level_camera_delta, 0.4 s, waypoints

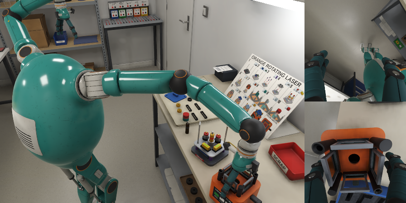R 277 675 495, 1 100 0, 81 0 59, 126, tips 0 -80 143, 12 79 144, -12 79 144. L -510 382 1313, 0 100 0, 82 0 -57, 126, tips 0 75 145, 12 -74 147, -12 -74 147. Base. Camera 772, -2 55 83, 100 3 0

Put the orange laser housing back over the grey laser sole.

R500499500500499500491t500510503i500487503m500487503 L500500500500500500500 B500500500
